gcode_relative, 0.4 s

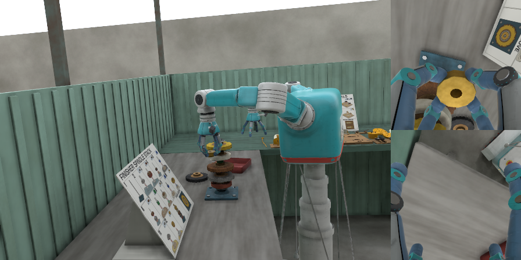R 394 -351 915, 1 0 -100, 1 100 0, 126, tips 0 -73 123, 73 0 123, 0 72 123, -72 0 123. L 331 479 999, -1 0 -100, 21 98 -1, 32, tips 0 23 122, 22 0 121, 0 -23 122, -23 0 122. Base. Camera -199 1695 1324, 43 -89 -17, -90 -42 -7

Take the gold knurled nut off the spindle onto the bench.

T2 G91 G1 X-3.9 Y16.8 Z-113.8 A0.0 B-0.1 C-17.0 S17.7
T2 M100 (middle) 0.0 -0.5 1.2
